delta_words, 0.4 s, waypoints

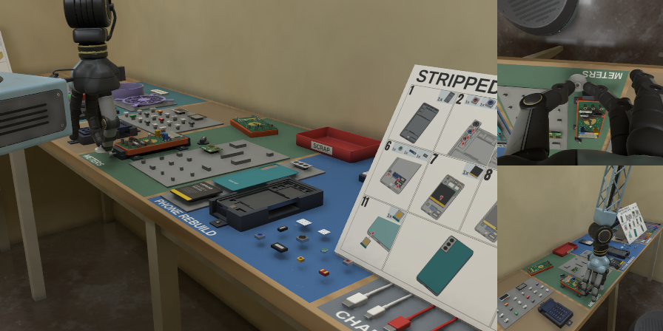R -327 327 1188, 1 100 0, -60 1 80, 14, tips 0 -21 176, 30 96 176, 0 16 179, -30 94 176. Camera 390, -1 32 95, 100 2 0

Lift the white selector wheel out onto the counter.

R down 35 away 1 cw 1 close 14t500526488i500500500m500465480r500500500
